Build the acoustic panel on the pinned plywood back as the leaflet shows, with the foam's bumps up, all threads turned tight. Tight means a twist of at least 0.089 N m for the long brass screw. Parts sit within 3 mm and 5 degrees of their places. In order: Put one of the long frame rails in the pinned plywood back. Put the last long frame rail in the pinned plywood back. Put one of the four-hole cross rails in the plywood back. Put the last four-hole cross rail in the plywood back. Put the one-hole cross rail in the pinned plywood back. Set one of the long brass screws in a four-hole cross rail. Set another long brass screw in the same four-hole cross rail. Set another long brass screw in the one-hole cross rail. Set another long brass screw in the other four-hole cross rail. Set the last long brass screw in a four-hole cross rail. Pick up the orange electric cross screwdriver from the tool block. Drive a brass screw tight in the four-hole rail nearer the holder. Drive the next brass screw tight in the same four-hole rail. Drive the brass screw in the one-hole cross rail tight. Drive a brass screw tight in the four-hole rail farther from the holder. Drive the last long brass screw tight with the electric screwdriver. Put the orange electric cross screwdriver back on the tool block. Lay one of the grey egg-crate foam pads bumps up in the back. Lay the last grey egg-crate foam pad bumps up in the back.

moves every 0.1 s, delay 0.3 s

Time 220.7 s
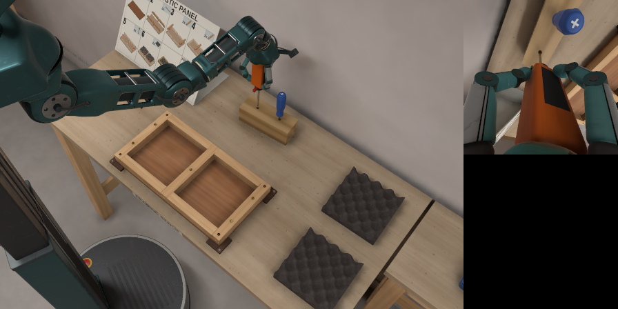C557 R524786510499600495437496423039t500477650i525515652m474515651e462735458

R499502499501499500500
R499506498
R500508498
R500509499
R499515499
R499522500
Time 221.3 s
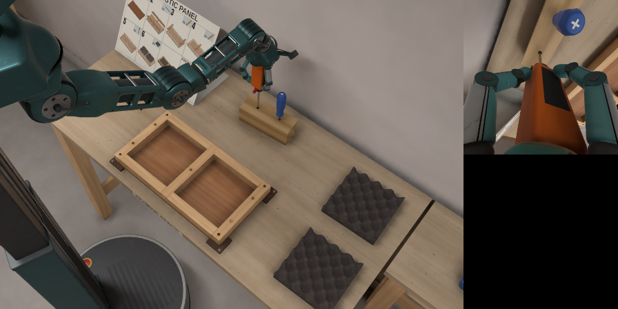C557 R524787510500600496437496422039t500477650i525515652m474515651e461736457

R500525500
R500523500
R500517499
R500511499
R500505500
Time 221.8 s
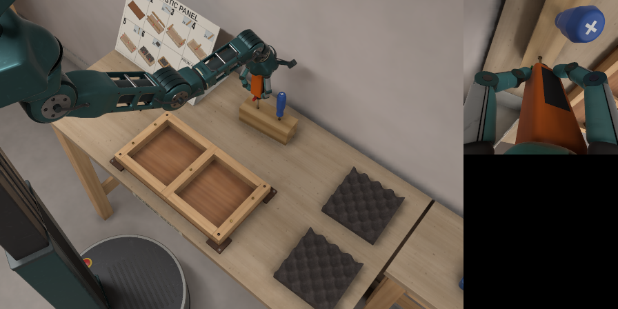C557 R524797509499600496437496422039t500477650i525515652m474515651e461736457

hold
hold
hold
Rt500486500i499500498m499501499
Rt500484500i511506500m489506500
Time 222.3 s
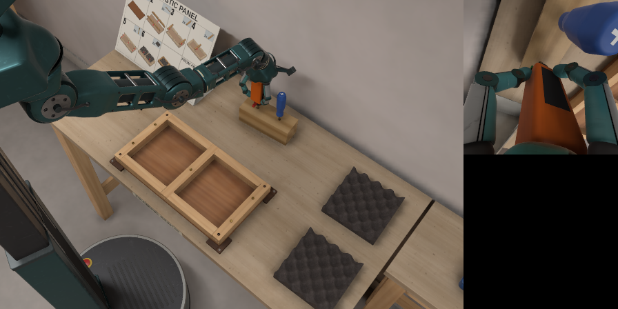C557 R524803509500600496437497422039t500477650i525515652m474515651e462735457

Rt500485499i510506499m489506499
Rt500488500i511506499m489507499
R499501499t500497501i507504500m495503500
Rt500499502i502501501m500500501
Ri499499501m503498501
Rm503498501
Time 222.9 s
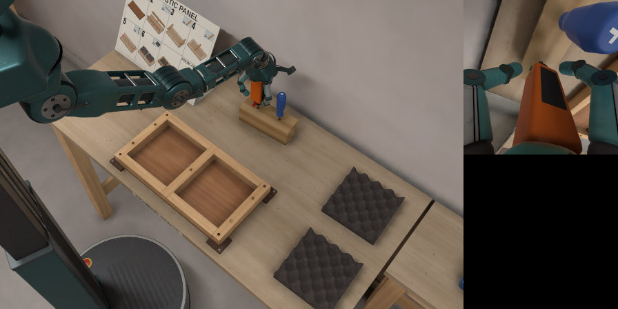C557 R524803509500600496437497422065t500461650i535520651m463521651e462735457

R500500500t500500501
hold
hold
hold
R500490500t500497500i503501500m498501500
R500479500t500491500i507504500m493504500
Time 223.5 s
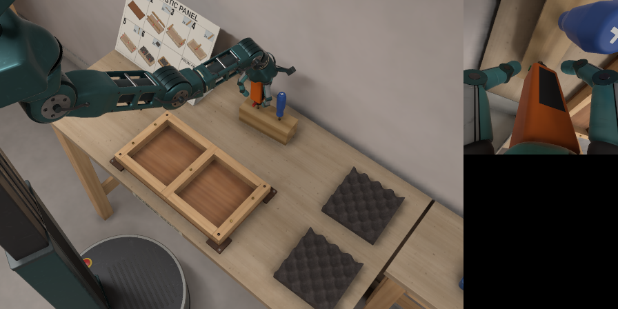C557 R524803509500600496437497422066t500459652i536521652m464521652e462736457

R500469500t500486500i512507500m488507500
R500461500t500483500i515509500m485509500
R500456500t500482500i516509500m484509500
R500457499500500499500t500482500i516509500m484509500
R498467496504498495500t500484500i516509500m484509500
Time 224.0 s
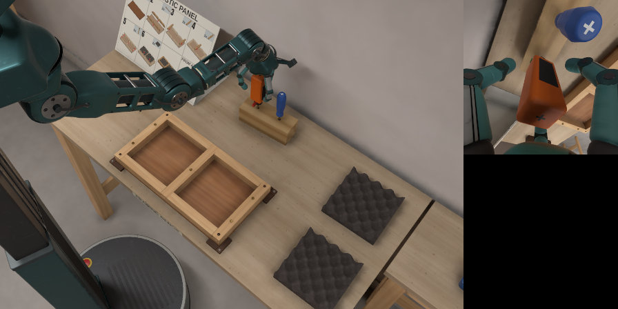C557 R524793509500600496437497422085t500449653i544525652m456525652e461737457

R495481492509496491500t500481500i516509500m484509500
R489497485513494486500t500489501i512507500m488507500
R483509481516493482500t500492500
R472515476518493479500t500496499
R462515471518493477500t500499499
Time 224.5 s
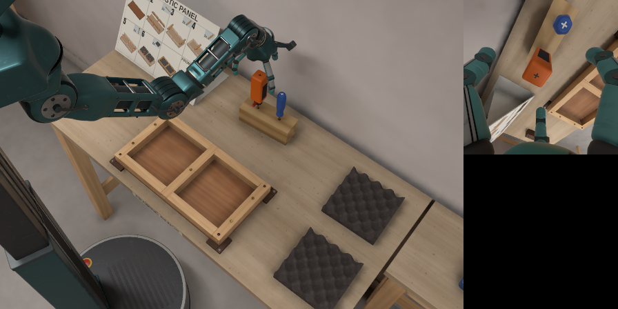C557 R523776507511599506441511420143t500420653i569540653m431540653e458742454

R459516468515494478500
R463518467511496480500
R472518474508499485500
R483515483505500491500
R492510491503500496500
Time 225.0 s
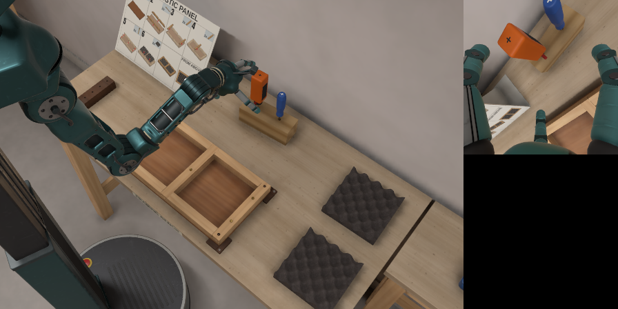C557 R506782494545581537464554424148t500416652i573542653m427542653e427769428

hold
hold
hold
hold
B497500495
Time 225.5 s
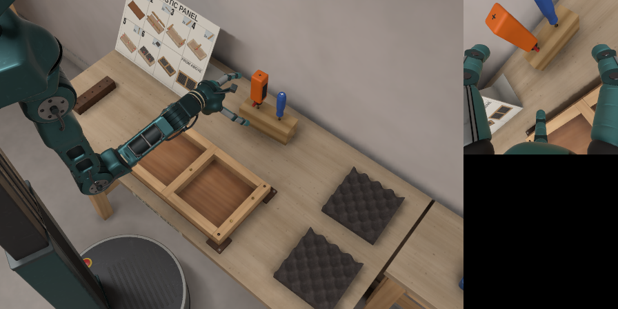C557 R500787487554573542472563428148t500416652i573542653m427542653e410773416

B492500485
B486500473
R499499498 B481501461
B475501450
B470502442
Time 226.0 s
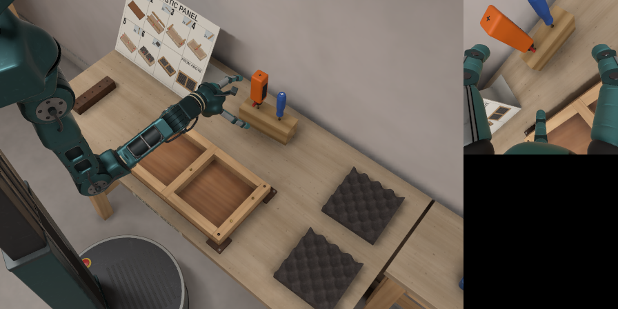C557 R500788484555573541470563428148t500416652i573542653m427542653e408773415

B466502435
R499500499500501500500 B463503429
B461503424
B460503422
B459504421
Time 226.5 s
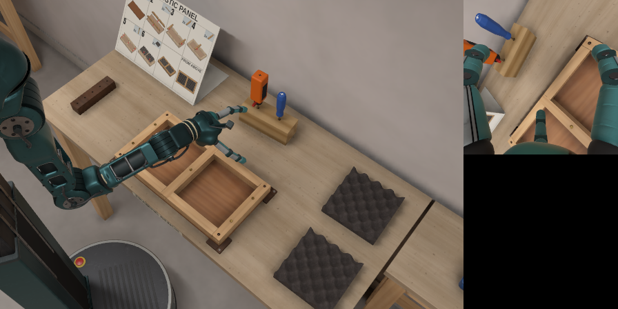C557 R500787453562573529456563436148t500416652i573542653m427542653e397773405

B458504421
B459503425
B462503429
B465503433
B468503441
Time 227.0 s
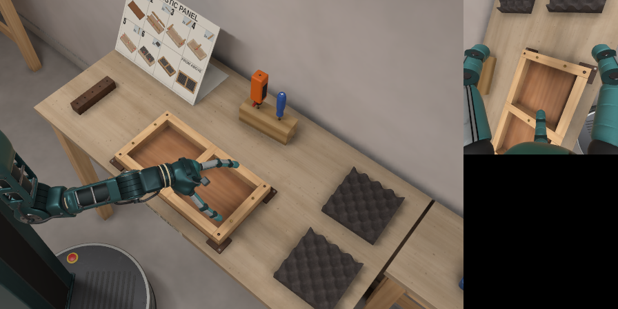C557 R488787410568573509439563452148t500416652i573542653m427542653e376773395

B473502451
R501500501 B478502462
B483501470
R502501501 B489501480
hold
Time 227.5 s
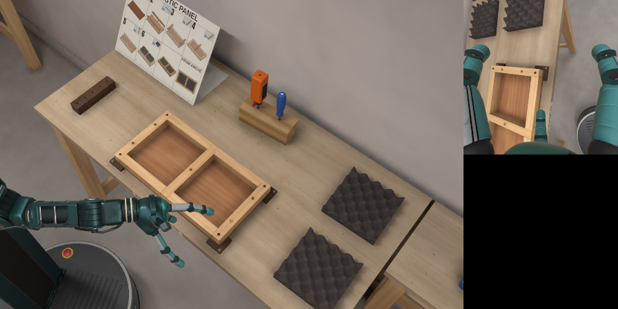C557 R470787380568573493430563468148t500416652i573542653m427542653e357773391

R502501501 B502501499
B510501502
B519501504
B528501504
R503501499500499501500 B535501505
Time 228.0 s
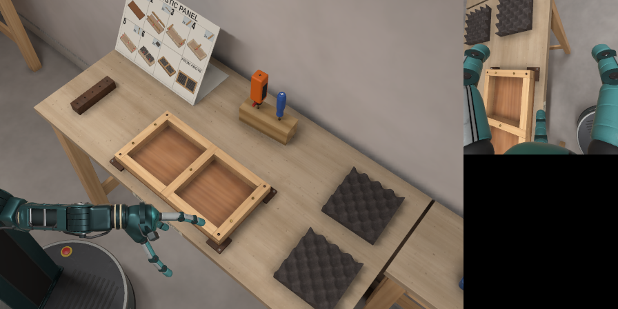C557 R467787376568573490428563471148t500416652i573542653m427542653e352773391

B542501507
R503501499500500500500 B549501510
B555501512
R501501500 B560501514
B564501516
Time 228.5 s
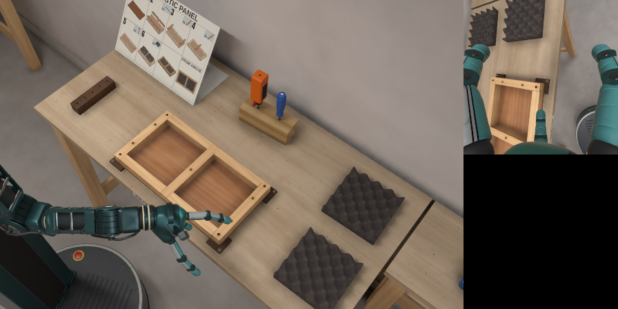C557 R485787376568573493429563467148t500416652i573542653m427542653e368773387

B567501517
B568501518
B570501518
B570501518
B569501519
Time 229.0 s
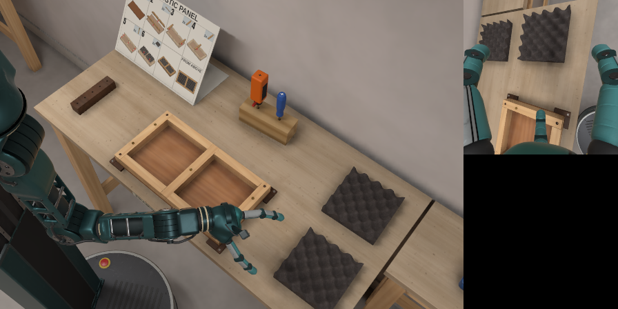C557 R520787378568573498432563463148t500416652i573542653m427542653e401773381

B566501519
B563501517
B559501516
B554500515
B548500513
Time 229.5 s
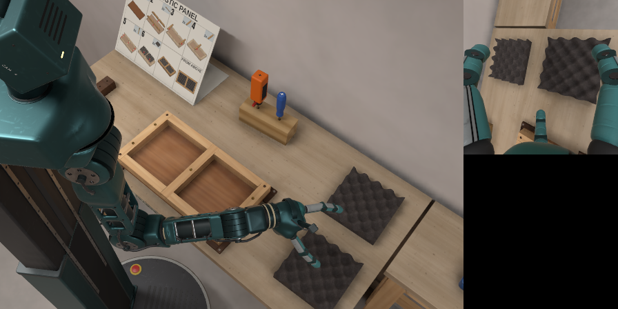C557 R557787382568573503435563458148t500416652i573542653m427542653e439773377

B541500512
B534500511
B526500508
B518500506
B509500503
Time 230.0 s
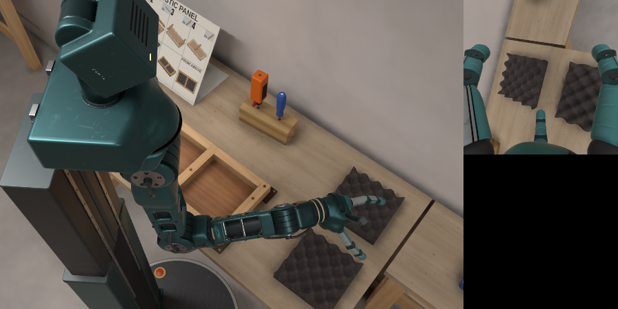C557 R584788387568573507437563454148t500416652i573542653m427542653e467773375

hold
hold
hold
hold
hold
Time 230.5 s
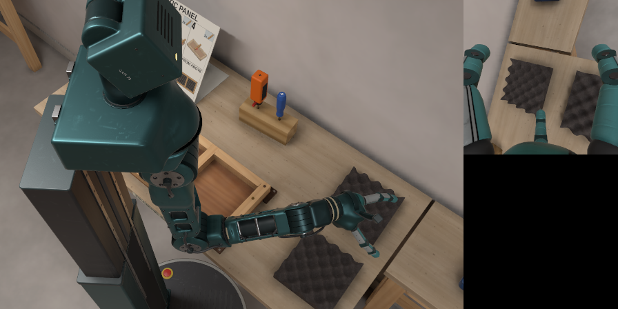C557 R590787388568573507438563454148t500416652i573542653m427542653e475773375

hold
hold
hold
R496503500500498501500
R493507500501495503500
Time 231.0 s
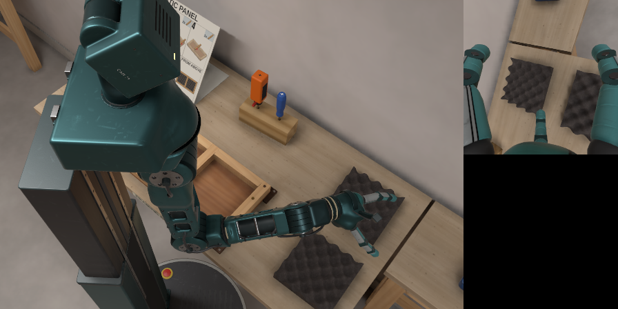C557 R590787389568573507438563453148t500416652i573542653m427542653e475773375

R489513500502491505500
R485518499502489506500
R483522495504487507500
R483524490506486508500
R483525487508487507500
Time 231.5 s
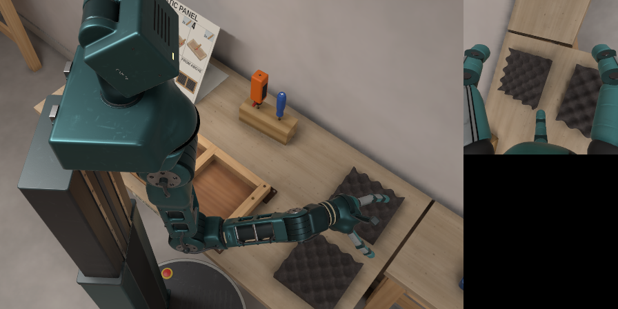C557 R586791389563576515439560448148t500416652i573542653m427542653e475773375

R483526487509487505500
R484526489509488503500
R485524492509489501500
R487519494507491501500
R492513496504494500500
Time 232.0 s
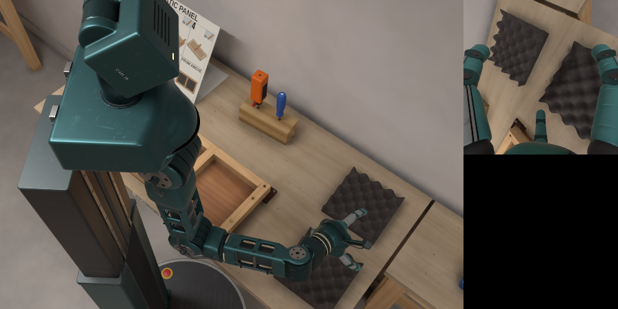C557 R576805384548578539447562442148t500416652i573542653m427542653e476773374

R496507498502497500500
hold
hold
hold
Ri513508492m487507493
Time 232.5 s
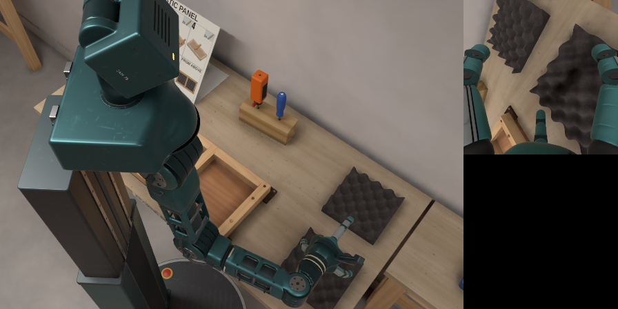C557 R571813382542574552454567442148t500416652i573542653m427542653e479772371

Ri518510489m482510489
Ri518510488m482510488
Ri516509487m485509488
Ri511507490m488507490
hold
hold
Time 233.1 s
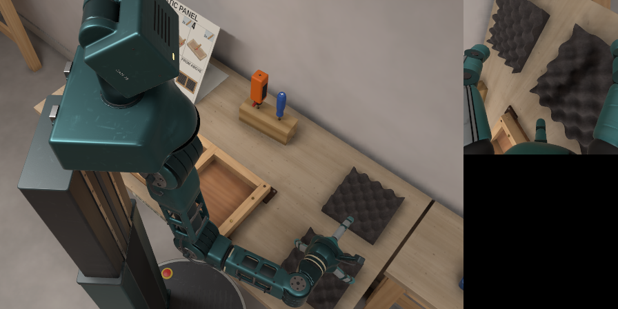C557 R571813382542574552453567442148t500416652i590552642m410552642e480772371

hold
hold
R500507501
R501514501
R501518501500501500500
R501520500
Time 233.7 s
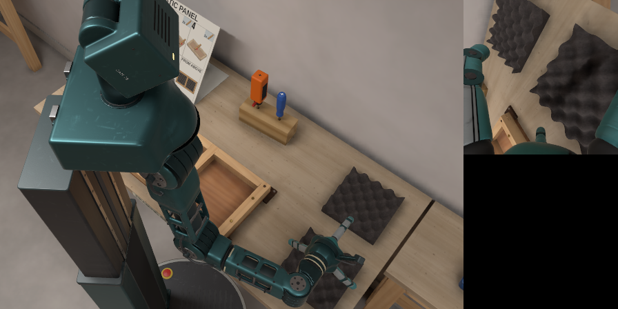C557 R571813382542574552453567442148t500416652i599557634m400558634e480772371

R500518500
R500514500499500500500
R500508500
Rm501499500
hold
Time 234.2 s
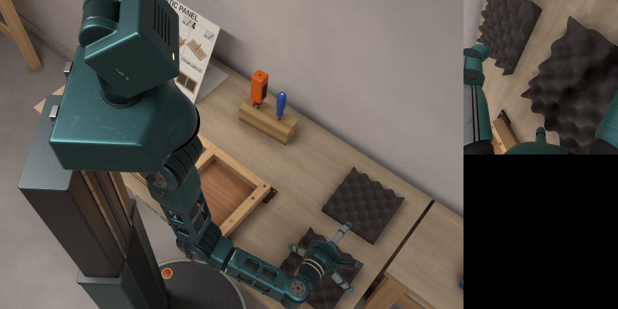C557 R571822382543574552453567443148t500416652i599557634m400558634e481772370

Ri499499501m502499501
Ri497498503m504498503
Ri491495508m508496506
Rm510494508
Rm508495507
Ri493496506m507496506
Ri494497505
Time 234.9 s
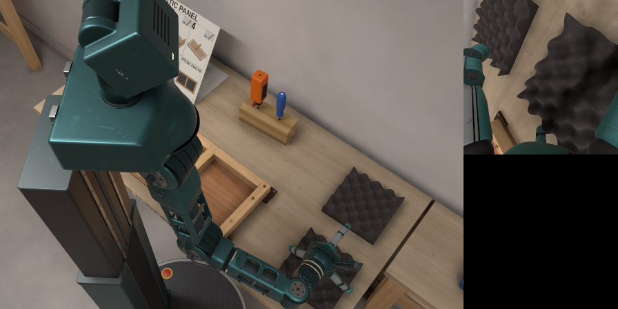C557 R571824382542575551453566442148t500416652i598557635m403556636e482772370

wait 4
R501491500
R499482501500499500500
R492476508500495500500
R485475515499490500500
R478479522498486501500
